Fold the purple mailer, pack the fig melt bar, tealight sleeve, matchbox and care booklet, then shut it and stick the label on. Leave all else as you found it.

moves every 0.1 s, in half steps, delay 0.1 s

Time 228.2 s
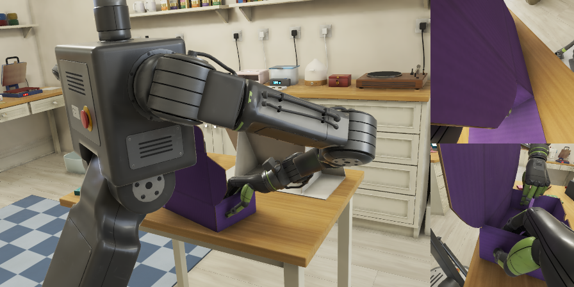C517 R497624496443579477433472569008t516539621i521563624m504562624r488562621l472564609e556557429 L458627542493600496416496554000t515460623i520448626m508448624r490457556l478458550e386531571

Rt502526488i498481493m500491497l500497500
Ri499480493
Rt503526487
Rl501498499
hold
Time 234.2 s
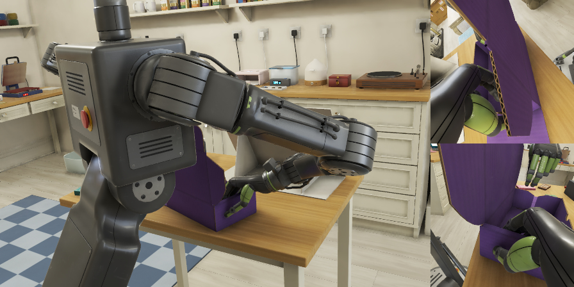C517 R497624496443579478434472569002t518543622i521561626m505559625r488557620l472556609e555561426 L460608542492600495416495554026t515474624i524433625m506433625r490460566l479461560e381522568

Rt500505498i500496499m500498499r500499500
Rt500499500i500501500m500501500r500501500l499501500
Rt500498500i501503500m500503500r500503500l499503500
hold
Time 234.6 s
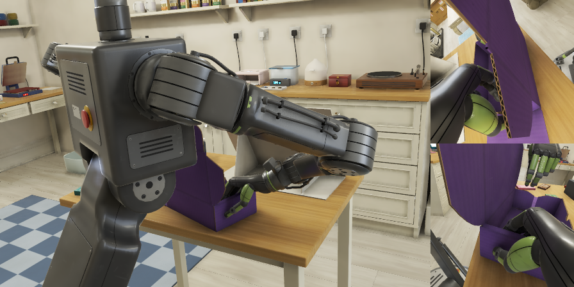C517 R497624496443579477434472570005t517541622i521563626m504560625r488557620l472556609e555561426 L460608542492600495416495554026t515474624i524433625m506433625r490460566l479461560e381522568

hold
hold
Rt501500499
Rt498498502i499498499r500498501l501500500
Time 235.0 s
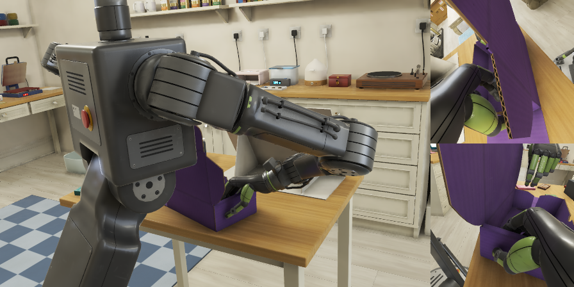C517 R497624496443579477434472570009t517540622i522565626m504563625r488560620l471559609e555561426 L460608542492600495416495554026t515474624i524433625m506433625r490460566l479461560e381522568

hold
Rr500497501
Rt499502501r500501500
Rt499504500i501500500
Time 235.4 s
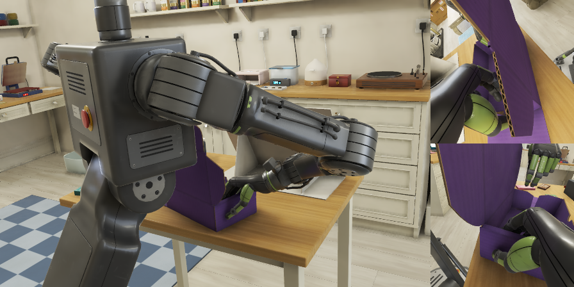C517 R497624496443579477434472570011t516537624i521564625m504562625r488559622l472559609e555561426 L460608542492600495416495554026t515474624i524433625m506433625r490460566l479461560e381522568

Rt500505500
Rt501507497i500496499m500498499r500499500l501501500
Rt502520491i499488496m500494498r500498499l501500500
Rt504532482i499481493m500491496r500496499
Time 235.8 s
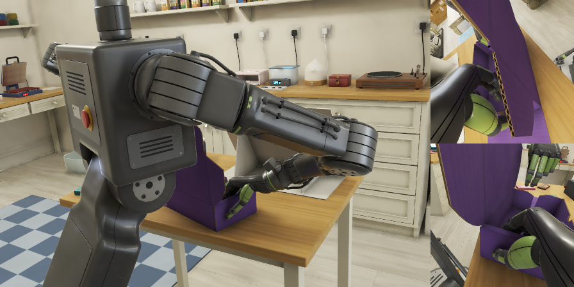C517 R497624496443579477434472570009t515540625i522565625m504562625r488560622l472559609e555561426 L460608542492600495416495554026t515474624i524433625m506433625r490460566l479461560e381522568

Rt504532482i499481493m500492497r500496499l500498499
Ri499480493m500492497r500497499l500497499
Ri498480492r500497499
Rm501492496l501500500
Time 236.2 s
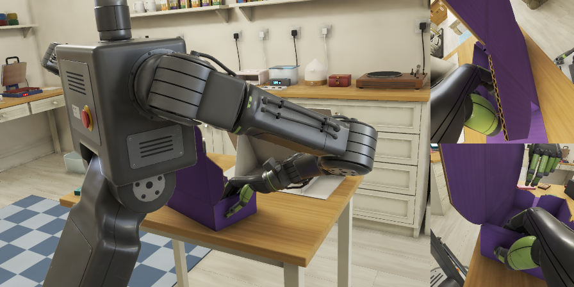C517 R497624496443579477434472570003t516543623i521563625m504560624r488558621l472557608e555561426 L460608542492600495416495554026t515474624i524433625m506433625r490460566l479461560e381522568

hold
hold
R498508496496500505500
R498512496495500506500
R498518496492500506500
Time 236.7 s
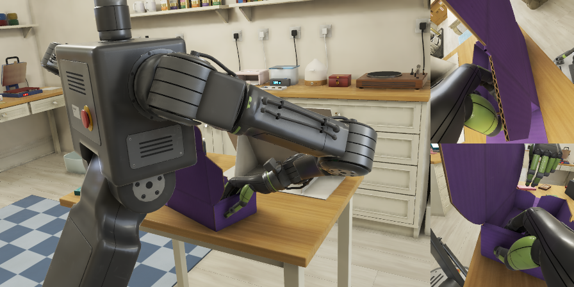C517 R497624496443579477434472569003t516543623i520563625m504560624r487557621l472558608e555561426 L460608542492600495416495554026t515474624i524433625m506433625r490460566l479461560e381522568

R500522497
Rt504531482i501482493m500492497r501497499
R498520496489502507500
hold
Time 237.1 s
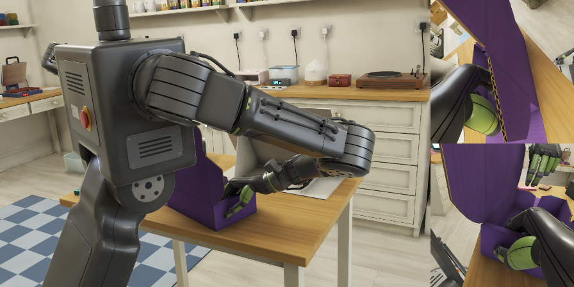C517 R497625496443579477433471569003t517544623i521563625m504560624r488557621l472558608e554562427 L459608542492600495416495554026t515474624i524433625m506433625r490460566l479461560e381522568

hold
hold
R498524496484498513500
R500528497481498516500t501524488i498485495m500494498r500498499l500501501
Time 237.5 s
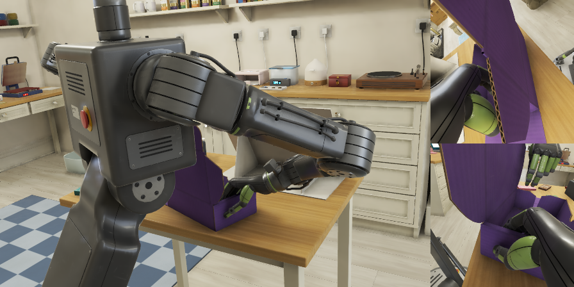C517 R497625496442578476433471568003t518544623i522564625m504560625r488557621l473558608e554562428 L459608542492600495416495554026t515474624i524433625m506433625r490460566l479461560e381522568

R498530496480500515500t500518492i499488496m500496498r500499500
Rt500514494i499490497m500497499
Rt499511496i500491498l500501500
Rt499509496i500493498m500498499r500499500
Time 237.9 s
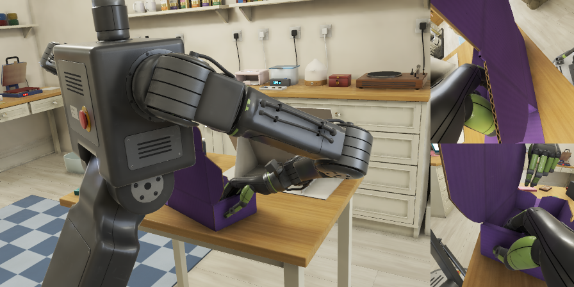C517 R497625496442578477433470568004t518543623i521564625m504560625r488557621l472559609e554563428 L459608542492600496416495554026t515474624i524433625m506433625r490460566l479461560e381522568

Rt499508497
Rt499507497i500494498m500499499
R500528494481500513500t499509497i500493498m500498499
R498522496484504510500t500518492i499488496m501496498r500498499
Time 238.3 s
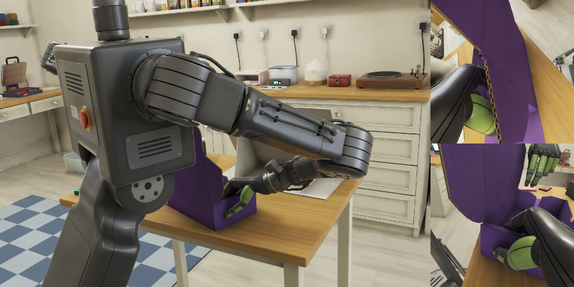C517 R497625496442578477433470568005t518543623i521564625m504561625r488557621l472560609e554563428 L459608542492600496416495554026t515474624i524433625m506433625r490460566l479461560e381522568

R498514499486508507500t501523489i499485495m501494498r500497499l501499500
R497508500489512504500
R497500500493512502500
R498498499495508503500t500520491i500487496
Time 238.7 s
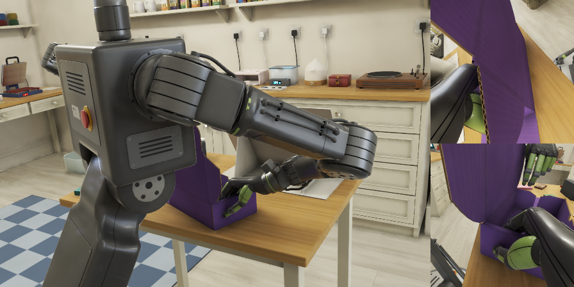C517 R497625497442579480437472572003t518544623i521564625m504561625r488557622l472559609e554562425 L459608543492600495416495554026t515474624i524433625m506433625r490460566l479461560e381522568

Rt500514494i500490497m500496498r500498499
Rt500505498i500497499m500499499r500499500
Rt500499500i500501500m500501500r500501500l500501500
Rt500498500i500503500m500503500r500503500l500503500
hold
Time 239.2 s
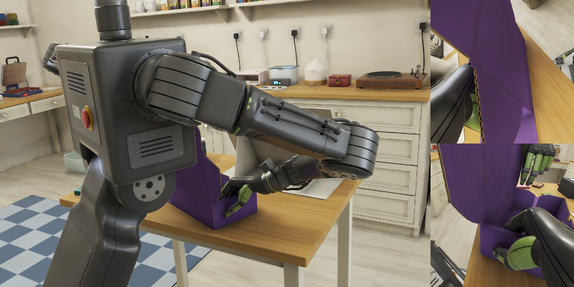C517 R497625497441579480438472574006t517542623i521565625m504561625r487558622l473559609e555562425 L460608543492600495416495554026t515474624i524433625m506433625r490460566l479461560e381522568

hold
Rt500497500i500503500m500502500r500503500l500504500
Ri499500500m500501500l500504500
Ri500497500l500504500
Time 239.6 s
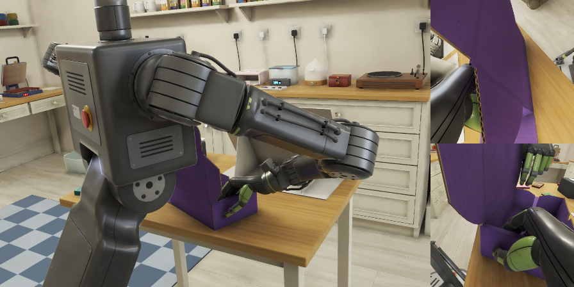C517 R497625497441578480439472574011t517540623i521567625m504564625r487561622l472563609e555562424 L460608542492600495416495554026t515474624i524433625m506433625r490460566l479461560e381522568

hold
R500502497500502500500t500494500i500499500r500503500l500505500
R501498498501504493500t499493501m500501501l500504500
R502494501506504484500t498492501i500501500m500502500r500504500
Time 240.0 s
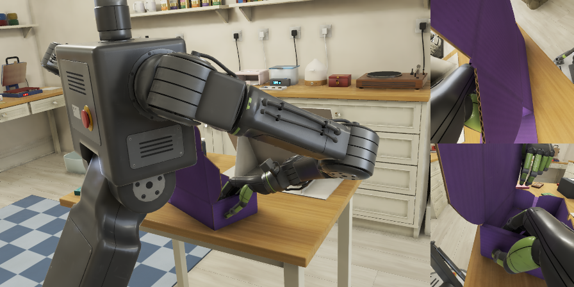C517 R497625497441579481439472574013t517537623i521565626m504565625r487564622l472567609e555562424 L460608542492600495416495554026t515474624i524433625m506433625r490460566l479461560e381522568

R505488504509504476500t498494501r500502500
R506486505510506469500t499495500i500502500m500502500r500502500
R505484507513506466500i500501500
R503484505514506465500t500497500i500502500m500502500r500502500l500501500e520426520
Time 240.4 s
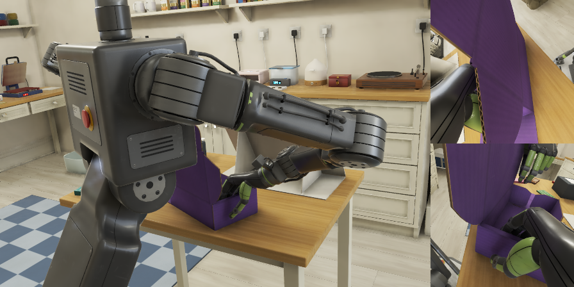C517 R499624498455588487437479575023t515528624i521567626m504567625r487567622l472570609e558555423 L460608542492600495416495554026t515474624i524433625m506433625r490460566l479461560e381521568

R503484505513506466500i500501500m500501500r500501500e516414534
R505484507514506468500t500498500i500502500m500501500r500502500l500502500e507394553
R500486506513506472500i500501500m500501500r500501500
R492486504511502478500e449338629
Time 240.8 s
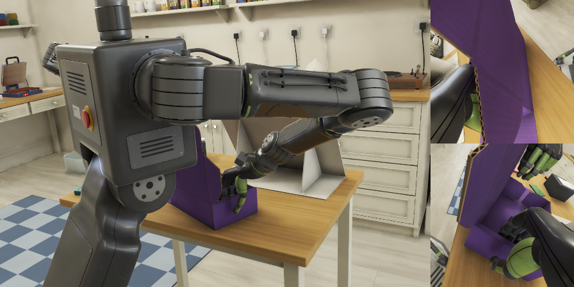C517 R501621501479598498436488576028t515525624i521569626m504568625r487569622l472571609e561536431 L460608542491600495416495554026t515474624i524433625m506433625r490460566l479461560e381522567

R503476500507504480500e429346618
R515456497504506483500e448388553
R521450491499504489500e479430500
R528464479492500491500e495458481
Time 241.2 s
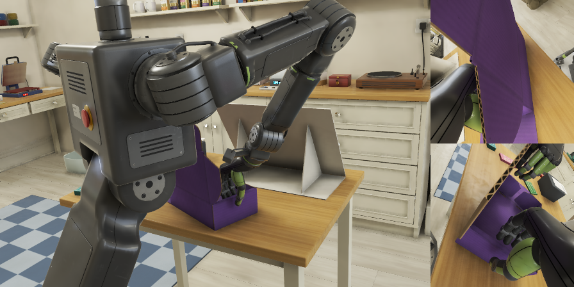C517 R502615502495600505437493577029t515524624i521569626m504569625r487570622l472572609e550506451 L459608543492600495416495554026t515474624i524433625m506433625r490460566l479461560e381521568

R528482482491500492500e503478481
R513494490e501492493
hold
hold
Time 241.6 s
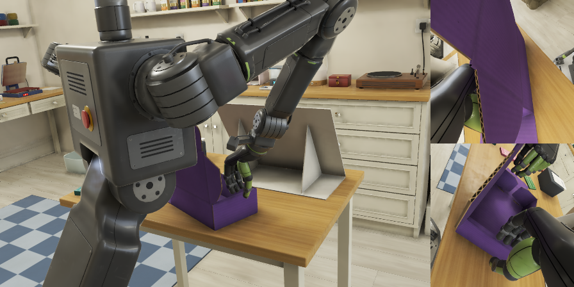C517 R507611499500600500437500578030t515524624i521569626m504569625r487570622l472572609e550500448 L460608542491600495416495554026t515474624i524433625m506433625r490460566l479461560e381522568

hold
R497504500502506501500e502508504
R499512502500510500500e501514508
R501518498500508497500e499516510
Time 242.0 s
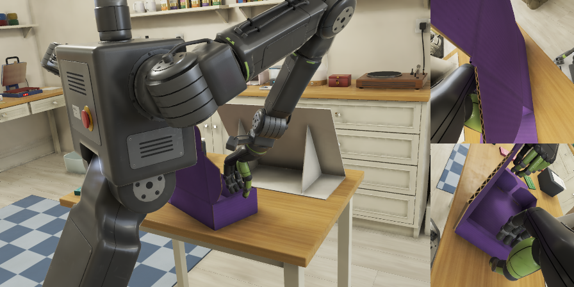C517 R507611500499600500439500579030t515524624i521569626m504569625r487570622l472572609e550500448 L460608543492600495416495554026t515474624i524433625m506433625r490460566l479461560e381521567

R500518497e501516508
R501520496e501518508
R502526494e500520513
R504526493i500504501e498516514
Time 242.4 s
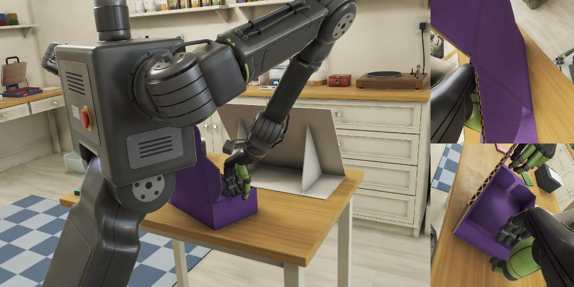C517 R506613500500600501441499581028t515524624i521566624m504568625r487570622l472572609e551503448 L459608542492600495416495554026t515474624i524433625m506433625r490460566l479461560e381522568

R505526491496500499500i500505502e494512516
Ri500506502m500503501
Ri500506503m500503502
Ri500507503m499504502
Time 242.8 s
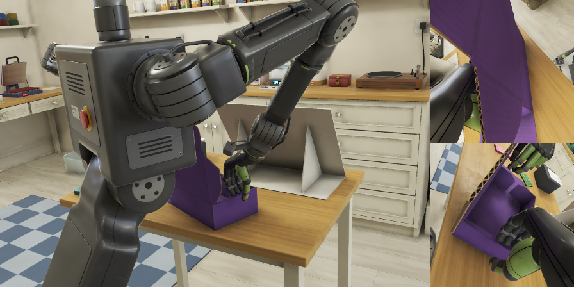C517 R506613501499600502442498581027t515524624i521566624m504567624r487570622l472572609e551504448 L459608542492600495416495554026t515474624i524433625m506433625r490460566l479461560e381522568

Ri500507503
R504524493i500508503m499504502
Ri500508503m500504502
R504522493i500509503m500504502
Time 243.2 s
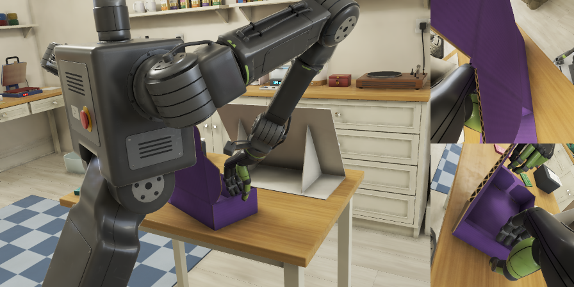C517 R506613500498600502442497581028t515524624i521566625m504569625r487570622l472572609e552504448 L459608542492600495416495554026t515474624i524433625m506433625r490460566l479461560e381522568

R502506494
R498492496497500497500i500510502m500503502
R482490509504500501500
R470490517509498505500i500497499m500499500
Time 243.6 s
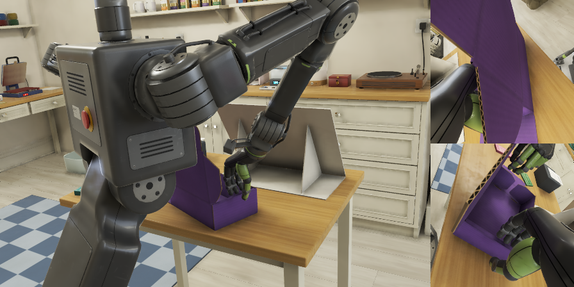C517 R506612500499600501442498581034t515524624i521575627m504572627r487570622l472572609e551502448 L460608543491600495416495554026t515474624i524433625m506433625r490460566l479461560e381522567

R475494511506498505500i500494498m500497498
R492496501503500503500i500494498
hold
hold
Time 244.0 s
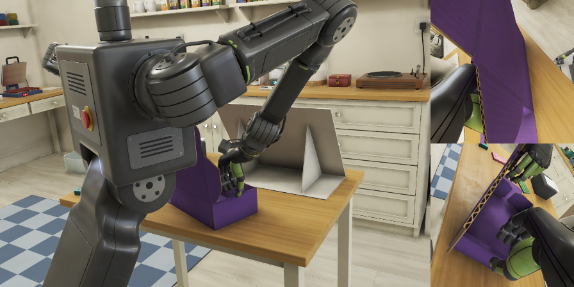C517 R502611503496600505441493581030t515524624i521569625m504570625r487570622l472572609e551504449 L460608542492600495416495554026t515474624i524433625m506433625r490460566l479461560e380522567

hold
hold
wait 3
R500496497493496499500
R500492500483490501500
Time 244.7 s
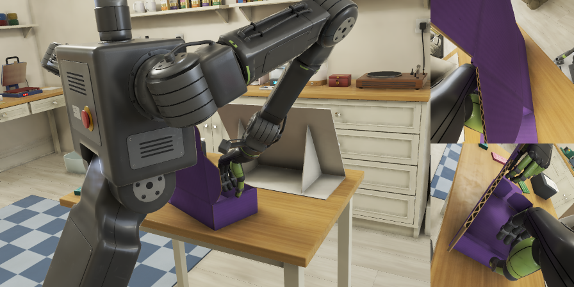C517 R502611503496600505441493581030t515524624i521569625m504569625r487570622l472572609e551504449 L460608542492600495416495554026t515474624i524433625m506433625r490460566l479461560e380522567

R499488504477486502500
R500488503475484502500e502512504
R500488500475486502500e506518502
R500490500480490502500e506522502
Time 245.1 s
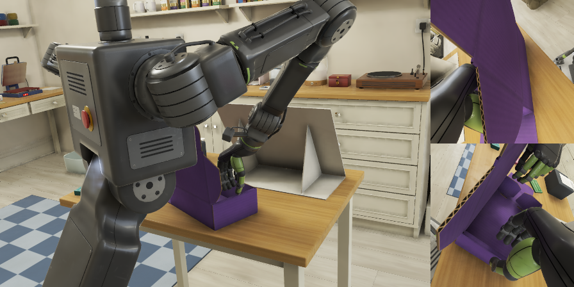C517 R502609503495599489434505575030t515524624i521569625m504569625r487570622l472572609e551504449 L460608543492600495416495554026t515474624i524433625m506433625r490460566l479461560e380522567

R498494499489494501500e503514503
hold
hold
hold
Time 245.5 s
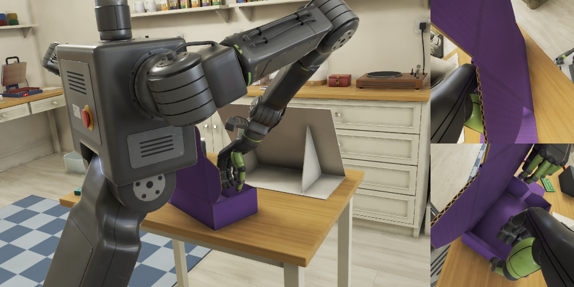C517 R502608503495598479430511571030t515524624i521569625m504569625r487570622l472572609e552507450 L460608542492600495416495554026t515474624i524433625m506433625r490460566l479461560e381521568

Re506508492
Re516526484
Re523540475
Re524546471
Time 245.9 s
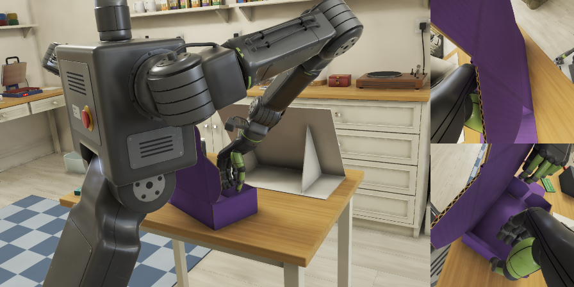C517 R502608503495598479430512571030t515524624i521569625m504569625r487570622l472572609e553510448 L460608543492600495416495554026t515474624i524433625m506433625r490460566l479461560e381522567

Re524556468
Re523566467
Re519570469
Re512574471
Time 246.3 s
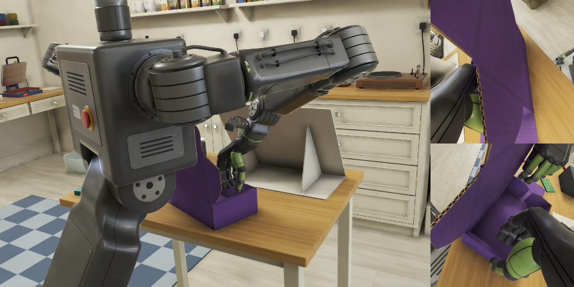C517 R502608503495598479430512571030t515524624i521569625m504569625r487570622l472572609e558522441 L460608542492600495416495554026t515474624i524433625m506433625r490460566l479461560e380522567

Re506582471
Re500582472
Re493584474
Re487584478
